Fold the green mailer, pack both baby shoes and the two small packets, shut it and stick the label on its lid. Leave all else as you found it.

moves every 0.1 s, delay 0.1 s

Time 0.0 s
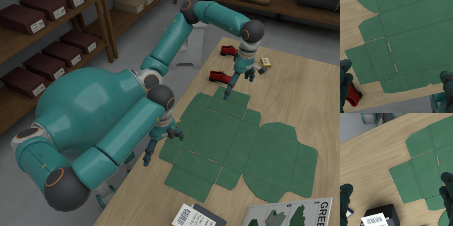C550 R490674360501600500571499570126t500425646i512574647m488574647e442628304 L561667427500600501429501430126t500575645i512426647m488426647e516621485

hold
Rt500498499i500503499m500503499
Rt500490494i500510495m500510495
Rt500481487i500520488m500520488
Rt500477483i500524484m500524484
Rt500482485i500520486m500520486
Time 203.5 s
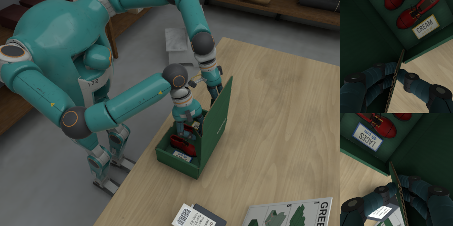C550 R516667368529594483593476526000t500494644i512507646m488509647e432636356 L539667408529594484474524593000t500508644i512495645m488492647e501603488

R496498498498482504500t500498500i500502500m500502500 L500500505504518500500t500502500i500498500m500498500
R496498498498481505500t500498500i500503500m500504500 L500500505505520500500t500503500i500497500m500496500e502499504
R493499496497477506500t500497500i500504500m500505500 L500500507507524499500t500503500i500496500m500496500
R491500493496473507500t500486500i500513500m500512499 L502499510508527498500t500513500i500487501m500488500
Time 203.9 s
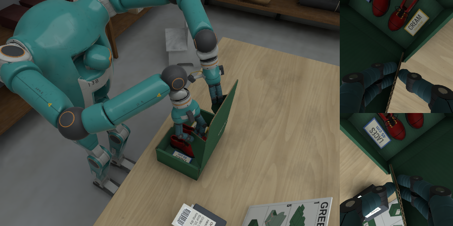C550 R514667367527596488583484554005t500490644i512510646m488512647e430635354 L539668411524596484504516599005t500512645i512492645m488488647e502603491

R491498492494471507500t500481501i500514501m500513500 L503498511509529498500t500518500i500484501m500487500
R492499491493471507500t500480500 L504499511509529497500t500518499
R492500491492471507500t500489500i500506500 L505499511509529496500t500513499i500492501
R493498491492473506500t500499500i500503500m500502500 L505497510509527495500t500501501e500496503
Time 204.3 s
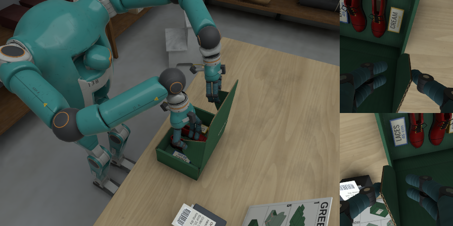C550 R511667363523597488553499585038t500469645i512523647m488524647e428632351 L540667416522597487546502589038t500532645i512477646m488476647e503604493

R495492492493476505500t500505501 L505492508507524495500t500495501e499493503
R497484492494480503500 L505485506505520495500
R498472493494482500500 L506472505503518494500t500496500
R498464494493482498500 L505464504502519493500
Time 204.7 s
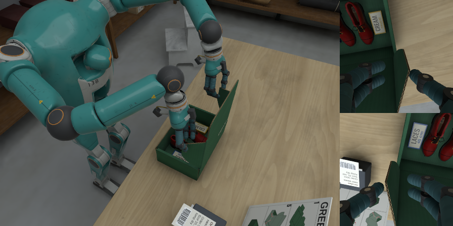C550 R509660359523596485523510597034t500473646i512524647m488525647e427627349 L542660419525596488571490569035t500527645i512476647m488475647e502600496

R499466493490478494500 L506466505499522489500
R499477491488474491500 L508477505496526485500
R499487490486473490500 L508486505496527483500e502493533
R499491490484473489500 L508491505497526481500
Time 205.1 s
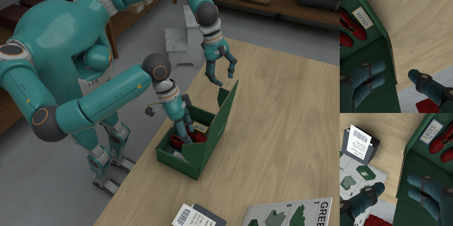C550 R509648356542589480489526596034t500474646i512524647m488525647e420624343 L546649421538589474588474540034t500526645i512476647m488475647e502596507

R499495490483474489500 L508494505498526479500
R499499490482475490500 L508499506499525478500
R499502491480476490500e470505485 L509502506500523478500
R499506491478477490500 L509506505501522477500
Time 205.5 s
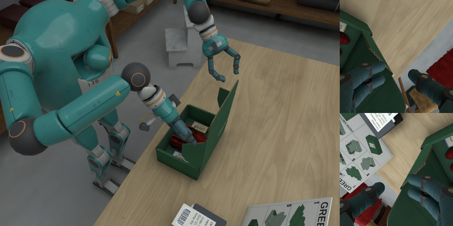C550 R509647351564574478463555575034t500474646i512524647m488525647e407626335 L549647423552574457583445507034t500526645i512476647m488475647e502597520

R499510490477478491500 L509510505501521475500
R499514490476480491500 L509514505502520474500
R499519490475481490500 L510519505503519472500
R500524492475483491500 L509523503503516472500
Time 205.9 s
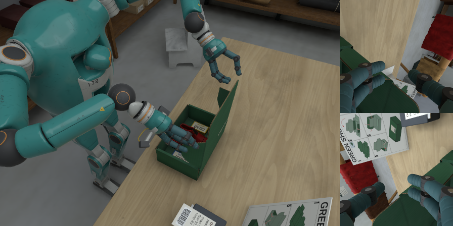C550 R510652347581554477456582537034t500474646i512524647m488525647e395631330 L553653425562554443554418481034t500526645i512475647m488475647e502604529

R503532499479487493500 L503531498502512478500
R506534505485491495500 L498533493501509484500
R505523505492496497500 L498522493501505491500
R501507502 L500506497
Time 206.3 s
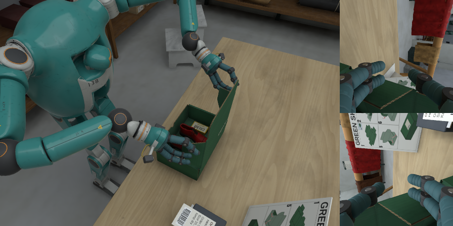C550 R512665347588541477460591510034t500474646i512525647m488525647e392641330 L554665423565541436529409471034t500526645i512475647m488475647e505616529

hold
hold
hold
hold
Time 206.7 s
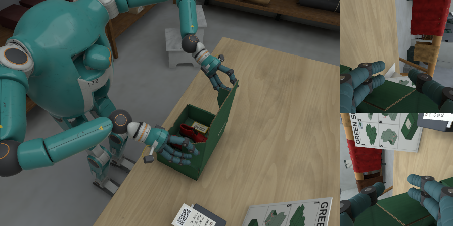C550 R511664348588541477461591510034t500474646i512525647m488525647e392641330 L554665423565541436529409471034t500526645i512475647m488475647e504616529

R516491499500499500500t500492500i500508500m500508500 L506490491t500508500i500491500m500492500
R529483500t500484500i500517500m500516500 L510481483500499500500t500516500i500483500m500483500
R524484504t500477500i500524500m500523500 L506484484t500523500i500476500m500476500
R511492509t500480500i500521500m500521500 L497493489t500520500i500480500m500479500
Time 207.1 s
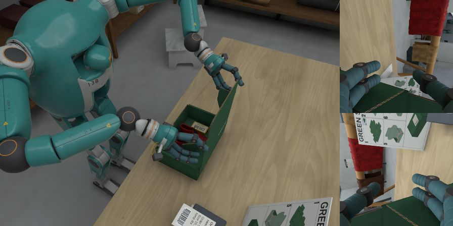C550 R520659349589541478461591510062t500460646i512539647m488539647e399638332 L557660418566541437529409471063t500541646i512461647m488461647e505613524

R504496512m500515499 L491496492m500487499
R501498512m500509499 L489498493m500493499
R502500512m500506499 L490500493m500496499
R504500512 L492500492
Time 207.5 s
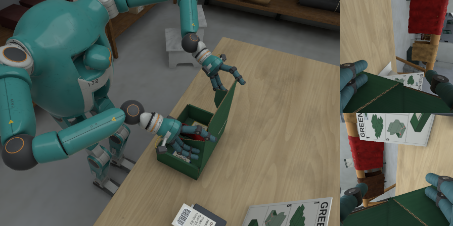C550 R521658353589541478460591510087t500448646i512552647m488552647e402639334 L553659414566541437529409471088t500553646i512449647m488447646e505613522

R503500509
hold
hold
R501501502m500501500
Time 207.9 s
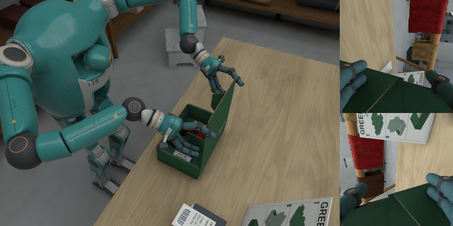C550 R521658355588541477460591509089t500447646i512552647m488555646e403639334 L552658413566541437529409471088t500553646i512449647m488447646e506613521

R501502502502499501500t500505500i500496500m500496501 L499501499500500502500t500494500i500503500m500504500
R500505505507497507500t500513500i500489500m500487501 L496505499504503509500t500487500i500511500m500513501
R498508507511495513500t500511500i500489500 L493509499508506515500i500511500
R497507508512494515500i500489500m500488500 L492508500508507517500i500511500m500513500e494468492
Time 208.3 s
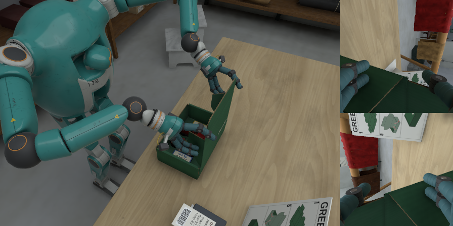C550 R520661356584552484450586514072t500457646i512544647m488547647e404635334 L551661413558552437538415465070t500543646i512457647m488455647e505608520

R497507508512494514500i500488500m500489500 L492508500508507517500i500512500m500512500e492465487
R497508508511494514500t500503500i500488500m500488500 L492507500508506516500t500497500i500512500m500512500e493473486
R497506507510495513500t500505500i500488500m500488500 L493505499507506515500t500492500i500512500m500512500e496487490
R496506507510495513500t500511500i500495500m500488500 L492506500507506515500t500489500i500506500m500512500e501502495
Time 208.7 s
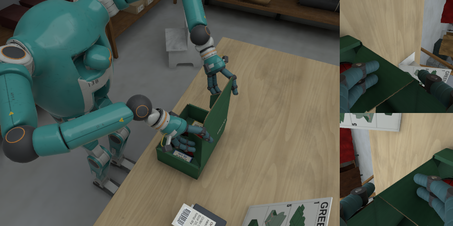C550 R518664360572570500432570521056t500460646i512530647m488536647e406629335 L547664414538570439553430453054t500539646i512470647m488467647e503597515

R495506508511494514500t500512500i500494500m500492500 L491506501508506516500t500488500i500506500m500506500e504513496
R494507509512494516500t500512500m500502500 L489508502509507518500t500501500m500506500e505518493
R494505509513494517500t500502499i500495499m500497499 L488506502509508519500t500494498i500507498m500505498
R492507510513493517500 L487508503509508519500t500483494i500514495m500514495
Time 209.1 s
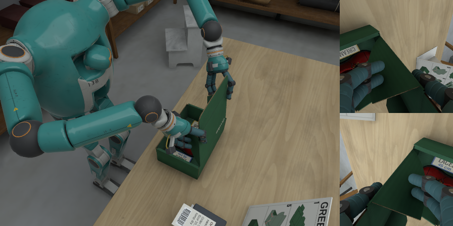C550 R515667363553583518416548523039t500472646i512525647m488532647e412628338 L543667415513583446564451440040t500533646i512476647m488475647e504604512

R488509511506495507500t500504498i500492498m500488498 L486509506504505509500t500478493i500515495m500515495
R484510511496498493500t500507499i500492499m500490499 L484511510496502494500t500479494i500515496m500517495
R481511511491500486500t500506499i500494499 L482513513491500485500t500484495i500511497m500516495e497487530
R482512511491500484500t500506499i500496500m500494499 L483514512490500484500t500490498i500506499m500511498
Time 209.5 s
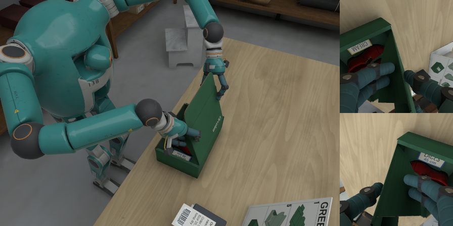C550 R509672368554582519416551519030t500474645i512517645m488524646e406630334 L536672418512581443559448438010t500516641i512493642m488486643e504604518

R486512510492500485500t500507498i500496499m500493498 L486514511491500486500t500497501i500500502m500505500
R489512508493500488500t500508498i500496499m500493498 L488514509492500488500t500502502i500497502m500500501
R490511506494500490500t500508498i500496499m500492498 L489513506493500490500t500504502i500496502m500498502
R490512506494500490500t500506499m500494499 L489513505493500490500t500502501i500497502m500500501e504530520
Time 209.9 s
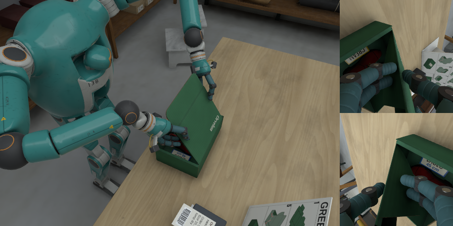C550 R504676371570571511428569512024t500477644i512513644m488522646e396635331 L531677421527571435548432445012t500518644i512491643m488486645e503602525

R490514507492500488500t500503500i500500501m500496500 L489513505492500488500t500501501i500497502m500500501e505548527
R489517508491499486500t500501500i500503501m500499500 L489515506490500486500t500501501i500497502m500500501e502555527
R489521509492499486500t500499500 L489519507490500486500t500501501e499554523
R490521508492500487500i500503501m500501500 L490518506490500486500t500501501
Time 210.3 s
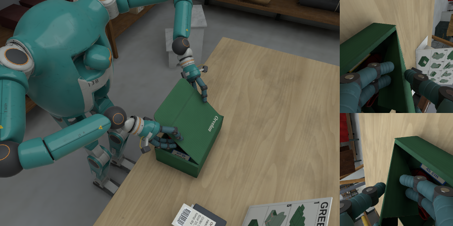C550 R499682373583556504444583503025t500476645i512514645m488521646e388645330 L526683424539557428532418453018t500521645i512488646m488484646e503623535

R489523509494500491500 L489520506493500490500t500501500
R490521508t500501500i500502501 L489519506i500499500m500501500
R494515505500500499500t500501500 L492514504m500501500
R498508501 L496507501
